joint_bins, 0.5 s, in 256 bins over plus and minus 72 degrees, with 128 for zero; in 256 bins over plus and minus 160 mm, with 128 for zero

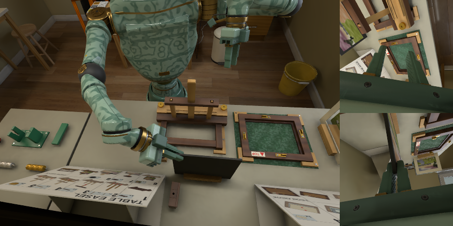R joints 92 9 -65 40 126 -78 -31, 699 -8 1037, 20 73 -66, -96 26 -1, 6. L joints 109 65 -68 134 133 -117 -31, 413 238 1120, 40 -10 -91, -57 75 -34, 37. Torso joints 292. Base. Camera 923 -26 1584, -58 2 -81, 14 99 -8

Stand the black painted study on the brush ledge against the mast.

130 127 129 126 129 125 129 1 128 128 128 128 128 128 128 87 128 128 128 128
